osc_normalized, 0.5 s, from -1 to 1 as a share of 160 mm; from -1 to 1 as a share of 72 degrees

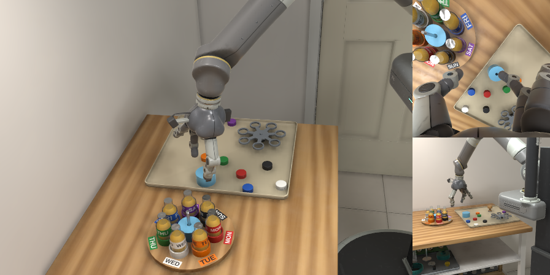R 701 98 131, 18 2 -98, 33 -94 4, 78, tips 0 -52 176, 30 124 158, 0 49 178, -30 124 157. Camera 649 1055 864, 3 -82 -57, -100 2 -8

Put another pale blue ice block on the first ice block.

[-0.082, -0.424, -0.312, -0.003, 0.000, 0.218, -0.04, 0.000, 0.000, 0.000, 0.000, -0.006, 0.001, 0.000, 0.000, 0.000, 0.000, -0.008, 0.003]
